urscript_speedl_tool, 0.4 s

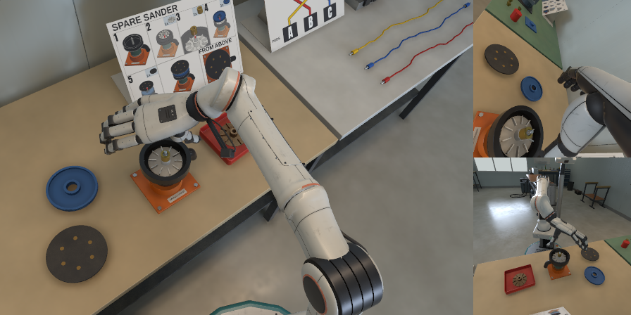R -80 869 524, -17 96 24, -96 -11 -26, 136, tips 21 -42 159, 30 172 160, 5 173 161, -18 173 156, -39 158 138. Camera 1093, 13 86 50, 99 -15 0

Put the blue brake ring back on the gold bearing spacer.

speedl(in_tool([-0.016, 0.215, -0.011, -0.12, 0.09, 0.27]), a=5)
rq_move(0)
set_thumb([0.000, 0.019, 0.011])
set_index([0.000, -0.029, 0.021])
set_middle([0.000, -0.029, 0.021])
set_ring([0.000, -0.029, 0.021])
set_little([-0.001, -0.013, 0.009])
